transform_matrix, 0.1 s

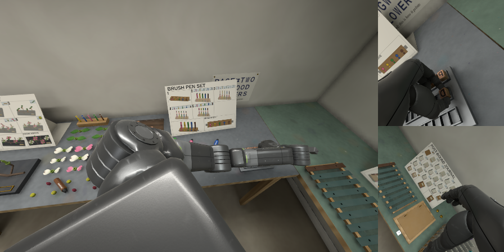R 444 -413 480, 0 0 -100, 100 0 0, 96, tips 15 -12 123, 21 106 124, 4 106 125, -13 107 122, -28 104 102. L 565 142 36, 0 2 -100, -43 -90 -2, 6, tips 16 -32 123, 15 -61 125, 7 -45 63, -10 -43 56, -22 -42 51. Base. Head 57 48. Camera 35 63 670, 36 56 -75, 83 -55 0
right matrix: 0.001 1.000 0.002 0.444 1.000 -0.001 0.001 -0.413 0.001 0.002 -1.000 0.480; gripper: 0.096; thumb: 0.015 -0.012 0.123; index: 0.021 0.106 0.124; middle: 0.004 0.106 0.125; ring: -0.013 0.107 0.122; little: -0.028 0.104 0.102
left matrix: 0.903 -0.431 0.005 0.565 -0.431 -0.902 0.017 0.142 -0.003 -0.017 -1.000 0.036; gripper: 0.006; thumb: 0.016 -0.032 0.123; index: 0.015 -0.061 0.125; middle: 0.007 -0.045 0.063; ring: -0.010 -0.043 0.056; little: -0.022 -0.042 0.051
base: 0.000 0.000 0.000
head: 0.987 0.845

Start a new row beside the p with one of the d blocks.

right matrix: 0.002 1.000 0.001 0.444 1.000 -0.002 0.002 -0.413 0.002 0.001 -1.000 0.480
left matrix: 0.899 -0.438 0.004 0.566 -0.438 -0.899 0.018 0.142 -0.004 -0.018 -1.000 0.035; index: 0.015 -0.062 0.125; middle: 0.007 -0.045 0.062; ring: -0.010 -0.042 0.056; little: -0.021 -0.041 0.051
